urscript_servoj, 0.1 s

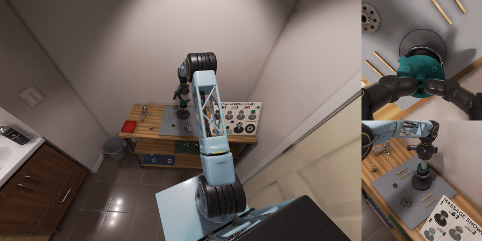R joints 14 51 0 73 -1 59 -33, 850 -190 187, -4 0 -100, 94 35 -3, 8, tips 0 -18 158, 30 100 175, 0 13 160, -30 100 175. Torso joints 577. Camera 14 173 908, 63 -25 -73, -37 -93 0
servoj([0.2361, 0.8836, 0.0048, 1.2683, -0.0148, 1.0259, -0.5811])
rq_move(242)
set_thumb([0.000, -0.018, 0.158])
set_index([0.030, 0.100, 0.175])
set_middle([0.000, 0.013, 0.160])
set_ring([-0.030, 0.100, 0.175])
set_torso([0.577])

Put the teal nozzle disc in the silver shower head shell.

servoj([0.2352, 0.8859, 0.0055, 1.2715, -0.0157, 1.0206, -0.5819])
rq_move(255)
set_thumb([0.000, -0.012, 0.154])
set_middle([0.000, 0.004, 0.155])
